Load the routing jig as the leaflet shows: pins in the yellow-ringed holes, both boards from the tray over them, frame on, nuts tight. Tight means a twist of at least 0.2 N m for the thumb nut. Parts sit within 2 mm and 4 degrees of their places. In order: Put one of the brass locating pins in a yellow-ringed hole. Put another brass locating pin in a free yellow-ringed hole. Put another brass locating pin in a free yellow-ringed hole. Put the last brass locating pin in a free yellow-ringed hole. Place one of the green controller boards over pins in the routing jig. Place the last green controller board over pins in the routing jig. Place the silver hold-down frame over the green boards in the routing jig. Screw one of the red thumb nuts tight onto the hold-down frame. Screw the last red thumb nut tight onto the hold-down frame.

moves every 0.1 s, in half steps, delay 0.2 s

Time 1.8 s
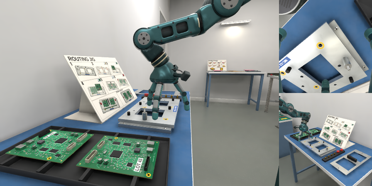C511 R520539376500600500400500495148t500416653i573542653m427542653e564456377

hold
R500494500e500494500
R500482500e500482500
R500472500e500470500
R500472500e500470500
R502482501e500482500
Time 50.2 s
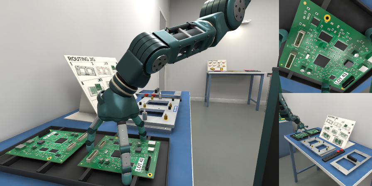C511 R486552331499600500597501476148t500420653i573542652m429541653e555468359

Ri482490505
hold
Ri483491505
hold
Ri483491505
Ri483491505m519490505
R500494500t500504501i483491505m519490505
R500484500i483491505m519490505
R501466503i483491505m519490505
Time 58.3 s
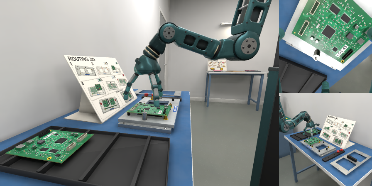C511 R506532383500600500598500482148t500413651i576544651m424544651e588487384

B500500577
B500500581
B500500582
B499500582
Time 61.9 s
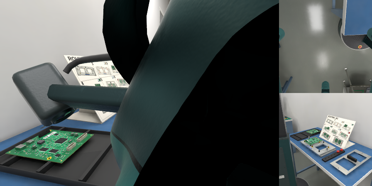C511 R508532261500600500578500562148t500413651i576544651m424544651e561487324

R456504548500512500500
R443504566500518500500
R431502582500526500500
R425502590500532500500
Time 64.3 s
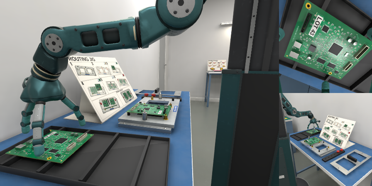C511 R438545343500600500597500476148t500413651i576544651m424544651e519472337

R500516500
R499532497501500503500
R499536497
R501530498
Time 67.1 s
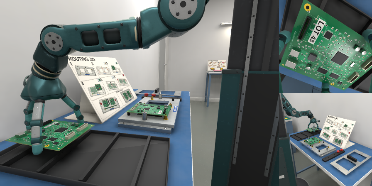C511 R439539345499600500594501467144t500425654i570540653m426543652e523475337

R574488541501560498500t499507501i478494504m520492506
R573500534502560497500t499507501i478495504m521492506
R573500531503560495500t499506501i478495504m521492506
R573498534503562495500t499506501i478495504m521492506
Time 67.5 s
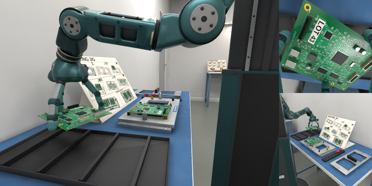C511 R454534354499600500573501432144t500425654i569540653m426543652e534481338

R573498538504562498500t499506501i477495504m521492506
R569498545504560498500t499506501i477496504m521492506
R563498551504560498500t499506501i477496504m521492506
R556498558502560497500t499505501i477496504m521492506
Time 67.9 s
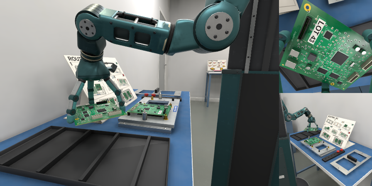C511 R469533361501600502538501407144t500425654i569540653m426543652e541483338

R548500563502560497500t499505501i477496504m522492506
R538502568501560498500t499505501i477496504m522492506
R530504570500560500500t499505501i477496504m522492506
R526504572500560500500t499505501i477496504m522492506
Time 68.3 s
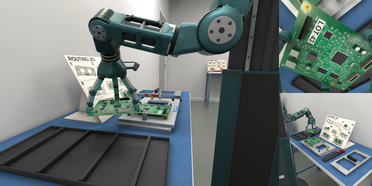C511 R480533373503600502495502400144t500424654i569540653m426543652e541483342

R527502571499560502500t499505501i477496504m522492506
R530502573501560503500t498505501i477496504m522492506
R536502571502558504500t498505501i477496504m522492506
R542500573503558502500t498505501i478496504m523492506
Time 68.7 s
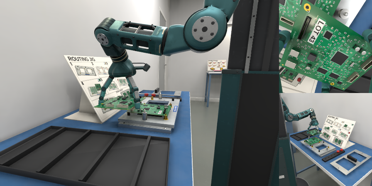C511 R485534386502600500458501409144t500424654i569540653m426543652e538481347

R546496573502560501500t498505501i478496504m523492506
R553496575502560501500t498505501i478496504m523492506
R559496579503560502500t498505501i478496504m523493506
R565498585502558501500t498505501i478496504m523493506
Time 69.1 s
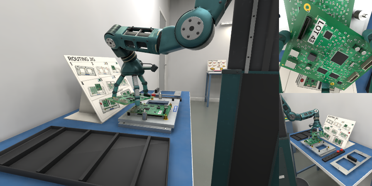C511 R495534403500600501420500439144t500424654i570540653m426543652e536478358

R569498590500558500500t498505501i478496504m523493506
R573504587499558497500t498504501i477495504m523493506
R571508579498558496500t498504501i477495504m523493506
R565512562498554499500t498504501i478495504m523493506
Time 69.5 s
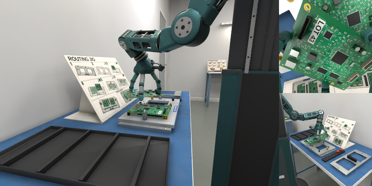C511 R508534421500600501402500478144t500424654i570540652m426543652e537473371

R557514545500550500500t498505501i478495504m523493506
R546522524501542498500t498505501i478495504m523493506
R533524511501534498500t498505501i478495504m524493506
R520528498500524500500t498505501i478495504m524493506
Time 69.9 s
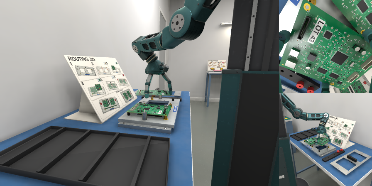C511 R521537433501600500401501516144t500424654i570540652m426543652e539467382

R508526491500514500500t498505501i478495504m524493506
R501518491500506500500t498504501i478495504m524493506
R500506496t498504501i477495504m524494506
R500500500t498504501i477495504m524494506
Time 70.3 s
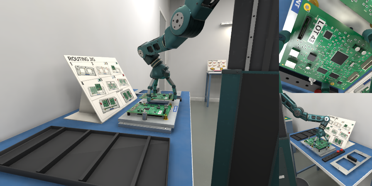C511 R525543433502600499405502531144t500424654i570540652m426543652e540466384

Rt498505501i478495504m524494506
Rt498505501i478495504m524494506
Rt498505501i478495504m524494506
R498502499502500501500t498504501i477495504m524494506
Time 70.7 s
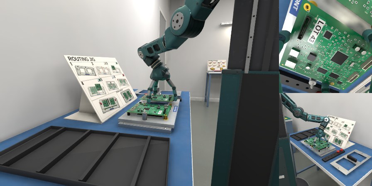C511 R525543433501600500405501531144t500424654i570540652m426543652e540466384

R498506499t498504501i477495504m524494506
R499508497502500501500t498504501i477495504m524494506
R500508500t498505501i478495504m524494506
R500508500t498505501i478495504m524494506
R500506500t498505501i478495504m524494506
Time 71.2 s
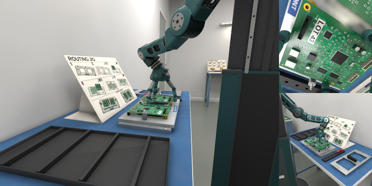C511 R525544432501600501405501531144t500424654i570540652m426543652e540467384

R500506500t498504501i477495504m524494506
R500506500t498504501i477495504m524494506
R500504500t498504501i477495504m524494506
Rt498505501i478495504m524494506
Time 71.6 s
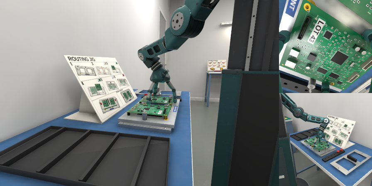C511 R525546432501600501405500531144t500424654i570540652m426543652e540466384

Rt498505501i478495504m524494506
Rt498505501i478495504m524494506
Rt498503501i484495504m517494505
Rt499501500i494499502m506498502
Rt500499500i501500500m499500500
Rt500499500m499501499
Rt500498500i501501500m499501499
Rt500497501i501501501m498501499
Rt500493498i505503498m496502497
Rt500493497
Rt500494498i503501499m498501499
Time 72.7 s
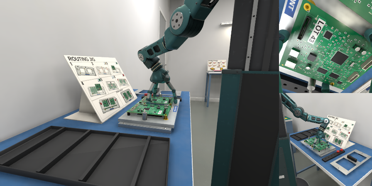C511 R525546433501600501405500531148t500420654i573542652m423544650e540466384

Rt500497499m501500501
Rt500498499m503498502
Rm503498502
R501498503
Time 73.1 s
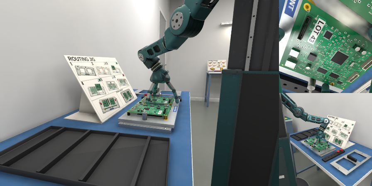C511 R525546433501600501405500531148t500413651i577544651m422545649e540466384

R500486504
R496470510
R492454521
R486444531
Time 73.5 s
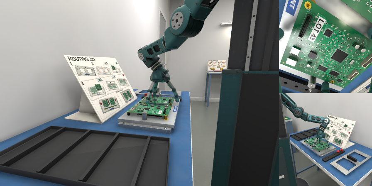C511 R524543433501600501405500531148t500412650i576544651m424544650e540466384

R484448533499500502500
R488460528
R494478517
hold
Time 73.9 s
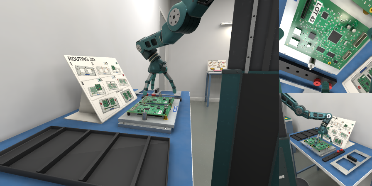C511 R522533440500600500405500531148t500412650i576544651m424544651e538461389

hold
hold
B495500502
B486500506
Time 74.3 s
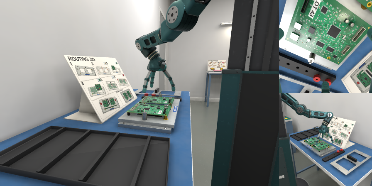C511 R521532440500600500405500531148t500412650i576544651m424544651e537460390

B476500511
B467500515
B457499519
B449499523
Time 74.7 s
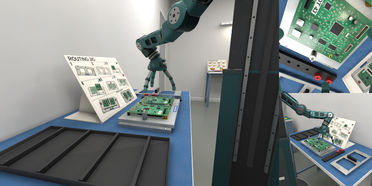C511 R524532444500600501404500528148t500412650i576544651m424544651e542460395

R501500503 B442499526
B437499529
B432498532
B430498534
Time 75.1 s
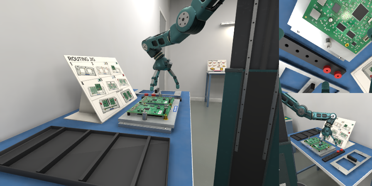C511 R531532456500600501402500522148t500412650i576544651m424544651e550460406

B428498534
R500500500 B428498534
B430498534
B433498532
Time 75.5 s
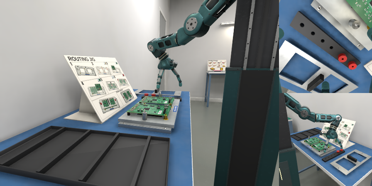C511 R541532475500600500401500511148t500412650i576544651m424544651e567460429

B438498530
B444498527
B451499523
R499500497 B459499518
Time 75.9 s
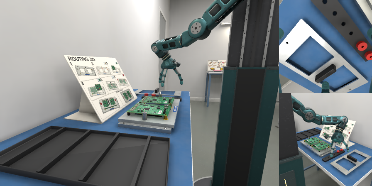C511 R546532490500600500400500503148t500412650i576544651m424544651e575460444

B468499515
R499500497 B477499511
B488500504
hold
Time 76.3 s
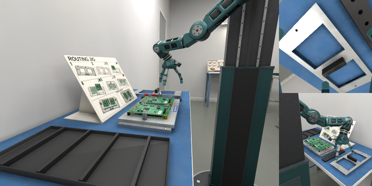C511 R550532500500600500400500498148t500412650i576544651m424544651e581460456

hold
hold
hold
hold
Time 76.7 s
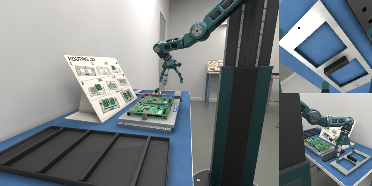C511 R550532501500600500400500498148t500412650i576544651m424544651e582460459

hold
R499500502500510500500t500505502i493496502m505497502 B500500500
R496498502500522500500t500511502i488493502m510494502
R493498503499536502500t500511502
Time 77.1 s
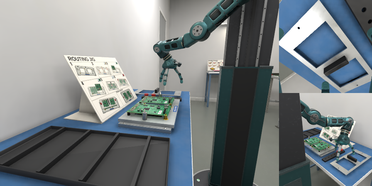C511 R550532501500600500400500500148t500413651i575543651m425543651e581459459

R496498502499546502500t500508501i491495500m509495501
R498498503501556503500t500506500i491495500m510494500
R501498503502562501500t500507500i491495500m510494500
R502498501501564503500t500507500i491495500m510494500
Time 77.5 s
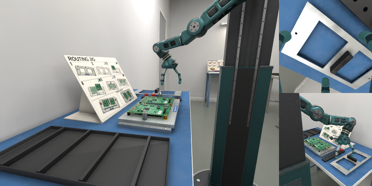C511 R549532501499600500403499526131t500425653i563536653m436537653e579454463

R500496500499564502500t500507500i491495500m510494500
R500498500499566502500t500507500i491495500m510494500
R497498501499566502500t500508500i490494500m510494500
R499502502499564502500t500508500i490494500m510494500
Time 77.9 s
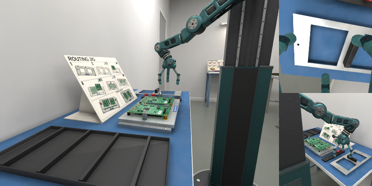C511 R549531502498600502429497571104t500435653i550529653m450529653e580448470

R497500505499564502500t500509500i490494500m510494500
R497500505497564501500t500509500i490494500m510494500
R494500506497564501500t500509500i489494500m511494500
R494500506497564501500t500509500i489494500m511494500
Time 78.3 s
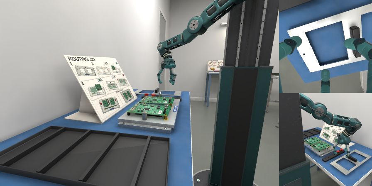C511 R548532502499600502469498595078t500446653i538522653m462522653e584450472

R494502506498564499500t500512500i495497500m506497500
R493502507498564499500t500512500i495497500m505497500
R492502509499566502500t500513500m503498500
R492500509499564502500t500502499i496498499m504498499
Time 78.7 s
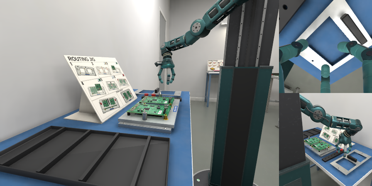C511 R547532504500600501515499599055t500460653i529517653m471517653e588454471

R492502509500564500500t500505498i491495497m509495497
R491500511500564500500t500504500i499500500m501500500
R489500510500566500500t500506499i496498499m504498499
R488498512500564500500t500509498i492495497m508496497
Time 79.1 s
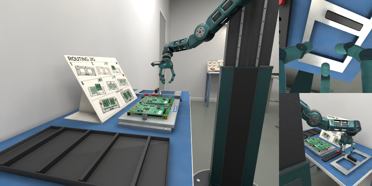C511 R545532506500600500558500582040t500467652i523513651m478513651e593461468

R488498512502564501500t500499500i502501500m498501500
R488498512502564501500t500499502i505503502m495503502
R485500512500564500500t500497502
R482500515500566500500
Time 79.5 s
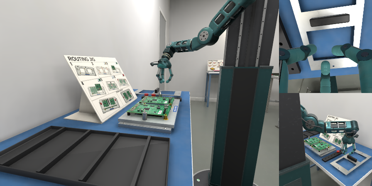C511 R542532508500600500588500547038t500470652i523513651m477513651e597466464

R481502516499564497500i501501500
R481506516499562497500
R480510518499558497500
R480516518500548500500
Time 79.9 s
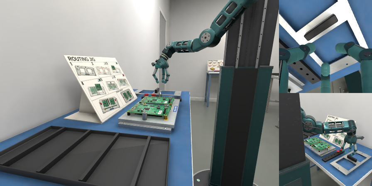C511 R538532512502600499600498502043t500470653i526515653m474515653e596468461

R480520518501540503500
R485526512503530502500
R492526505505520503500
R497516501
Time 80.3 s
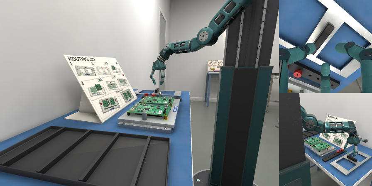C511 R534536515501600498596499473043t500470653i526515652m474515653e593466462

R500506500
hold
hold
R500514500
R501528498
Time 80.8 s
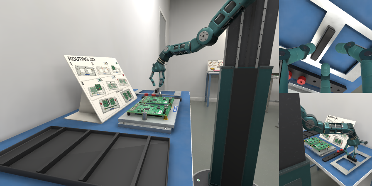C511 R534538515500600500595500469043t500470653i526515652m474515653e593466461

R501536498
R500536500
R500528500
R500518500
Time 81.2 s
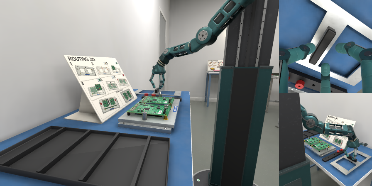C511 R534544515500600500595500469043t500470653i526515652m474515653e591463463

R502508501
hold
R500500500
hold
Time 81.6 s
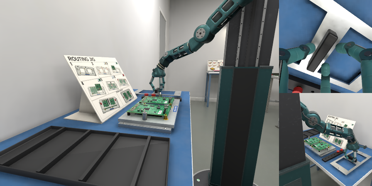C511 R534548515500600500595500469043t500470653i526515652m474515653e590462465

hold
Rt500504500i498499500m503498500
Rt500509500i493496500m508496500
Rt500513500i490494500m511494500
Rt500507500i489494500m511494500
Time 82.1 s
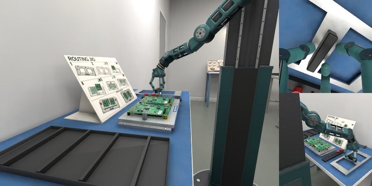C511 R534548515500600500595500469040t500472653i525515652m476514653e590462465

Rt500503498i497498499m501499499
Rt500510494i491495494m509495493
Rt500522488i479488485m522487484
Rt500532481i469482474m532481473
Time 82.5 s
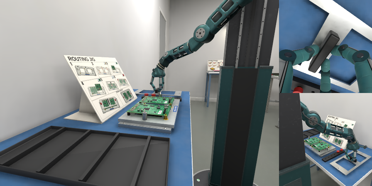C511 R534548515500600500595500469024t500477653i516509652m484509652e590462465

R500496500i472484478m528483477
R499484502i477486481m524486480
R496468502i482489485m520488483
R497446501500498500500t500534480i482488486m519488484
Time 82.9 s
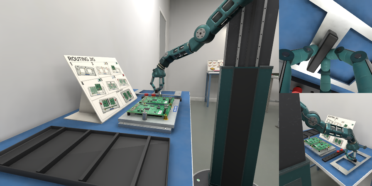C511 R534548515500600500595500469011t500476653i507504647m493504647e591463464

R501424494500496500500i483488486m519487485
R510414473502490501500i483488486m518487485
R514412450502484501500i484487486m518486485
R519430420501470503500t500535479i484487486m518486484
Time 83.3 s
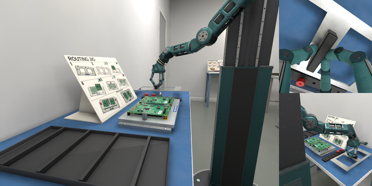C511 R534536515500600500596500471011t500476653i507504647m493504647e595469459

R521448398501454503500i484486486m517485484
R515470385501442503500i485486487m517485485
R503482384501438503500i485485487m516485485
R487496384500436500500i486485487m516484485
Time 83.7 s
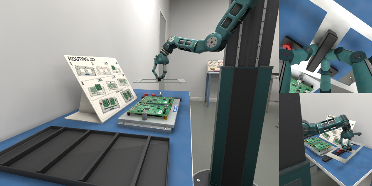C511 R538523497498600501600502495010t500476653i507504647m493504647e602478447

R473504387500436500500t500535478i486485487m516484485
R459510388499438497500i486485487m515484485
R448514390499440494500i487485487m515484485
R445516388499442494500t500536478i487485488m514484486
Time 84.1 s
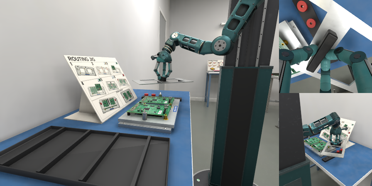C511 R535522474497600501592503539010t500476653i507504647m493504647e602481439

R448512386499442497500i488484488m514483486
R456508381498442499500i488484488m514483486
R465504382499444502500t500536477i489484488m513483486
R473502384497450501500i489484489m513483487
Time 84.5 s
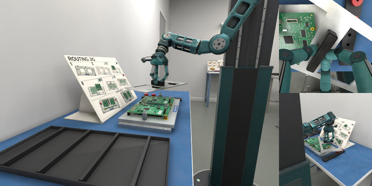C511 R524526451500600501568499573010t500476653i507504647m493504647e594478434

R476502391498454499500i490484489m512483487
R480504407497464501500i490484489m512483487
R485512425497476501500i490484490m512483488
R491518454i491484490m511482488
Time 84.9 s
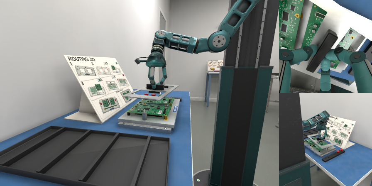C511 R518527427500600501538499592010t500476653i507504647m493504647e588476427

R498524477t500537476i491483490m511482488
R501518494499500502500i492483490m510482488
Ri492483491m510482489
Ri493483491m509482489
